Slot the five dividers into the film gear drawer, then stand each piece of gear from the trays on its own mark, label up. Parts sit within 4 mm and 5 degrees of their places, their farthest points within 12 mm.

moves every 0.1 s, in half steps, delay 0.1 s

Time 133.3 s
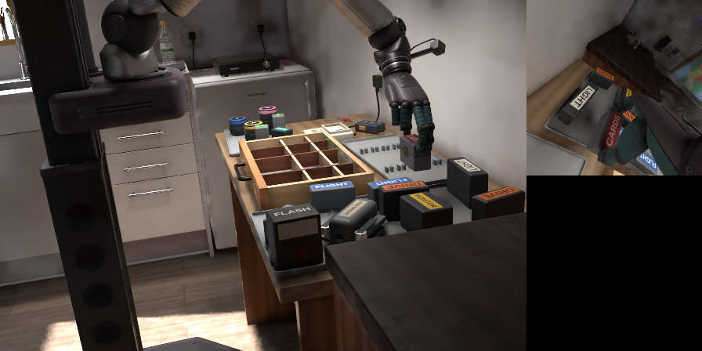C518 R567572525500600500511500401077t515501624i523594626m506594625r491541558l479541552e504460519

R368496589
R380516579
R397530568501498502500r500502499
R428538546
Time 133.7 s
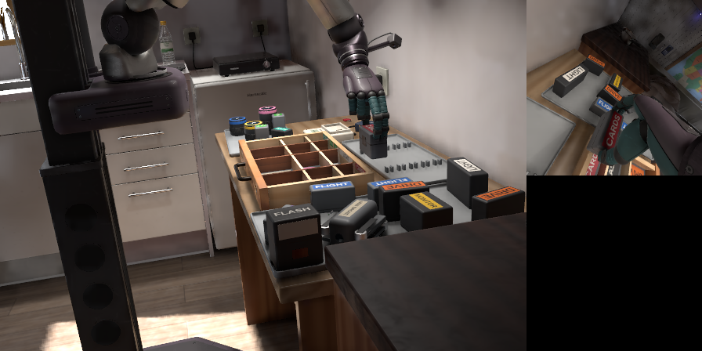C518 R548571539500600499513499401077t515501624i523593626m506594625r490541556l478542551e501455524

R456538528
R479528513
hold
R496506501
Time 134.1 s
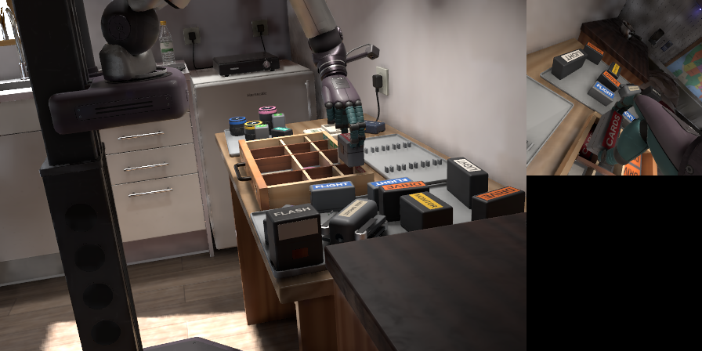C518 R541576543500600499514499401077t515501624i523593626m506594625r490543556l478542551e503456526

hold
hold
hold
R501512502
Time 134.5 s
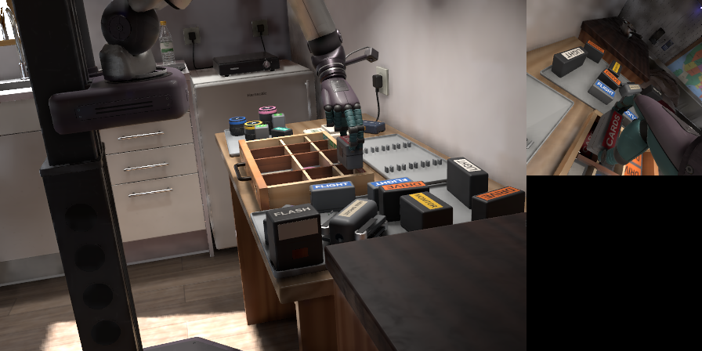C518 R541577544499600499514499401077t515501624i523593626m506594625r490543556l478542551e503457526

R502528506
R502550506498498501500
R499560504
R498558501
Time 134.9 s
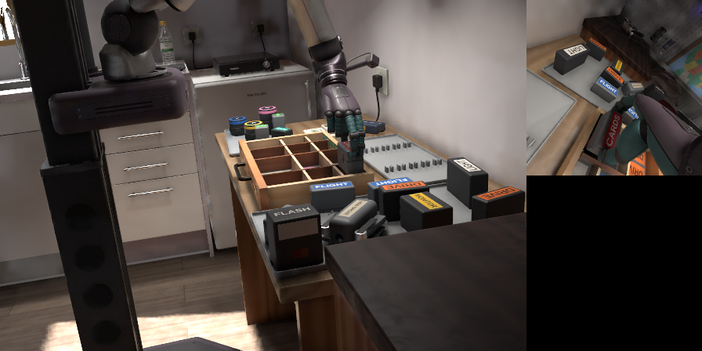C518 R541582544499600499514499401077t515501624i523593626m506594625r490543556l478542551e505460527

R496546501t500513501i500493501m500493500
R498532499t500504500i500498500m500498500
R498518499t500499500i500501500m500501500
R498508499t500497500i500504500m500503500
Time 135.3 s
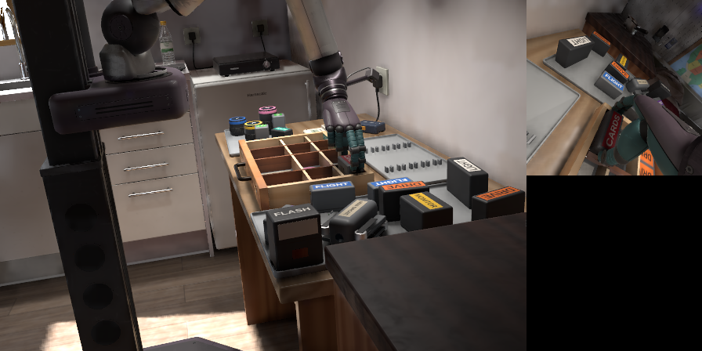C518 R541590544499600498514498401079t515500624i524594626m507594626r490543556l478542551e509466529

Rt500496500i500505500m500505500
hold
Rt500497500i499500500m500502500r500499502l500499501
Ri500499500r500498506l500498505
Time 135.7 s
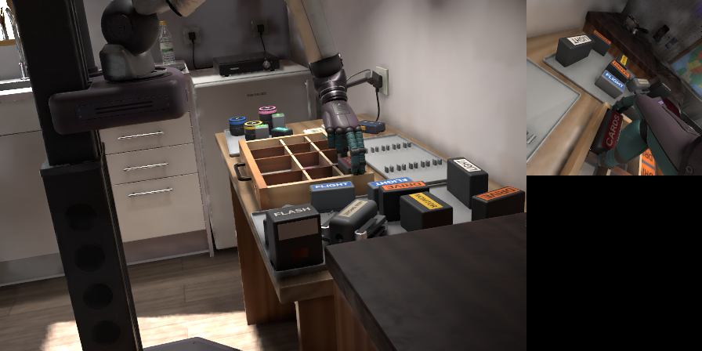C518 R541590544499600498514498401088t515496624i524599626m507599626r490543556l478542551e509467529

Rr500499505l500498504
R499496498r500499503l500500505
R499484498r500498504l501499504
R504468493i500501500l501499504
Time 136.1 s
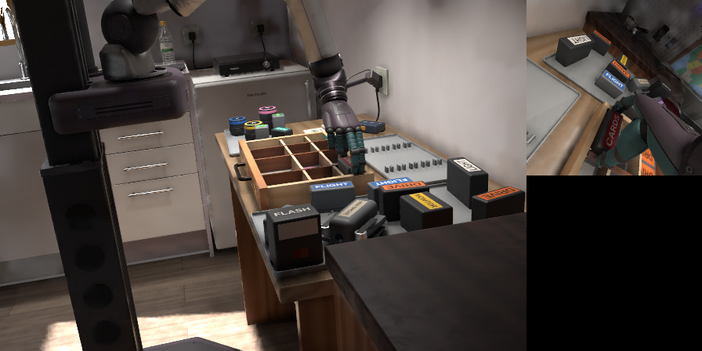C518 R541590544499600498514498401088t515495624i524598626m507599626r490541561l478540556e509467529

R522456468500498500500e481472470
R545452441502494499500t500506500i500495500m500495500r500501503
R567458409502490499500t500512500i500489500m500489500l500500501
R584464388502488499500t500512500i500489500m500489500
